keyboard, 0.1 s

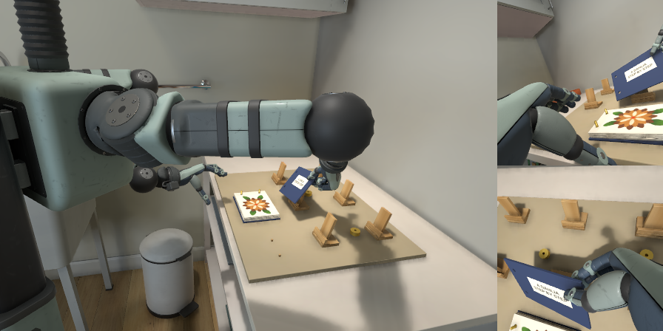R 191 343 748, -55 54 64, 74 66 8, 0, tips 13 33 104, 19 45 105, 6 45 104, -8 35 48. L -79 386 766, 74 66 11, -39 56 -74, 81, tips 13 10 103, 18 -89 104, 3 -89 105, -11 -90 102. Base. Camera 472, 2 38 92, 100 -4 0

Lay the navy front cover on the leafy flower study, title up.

R> a6 f2 s1 k1 j4
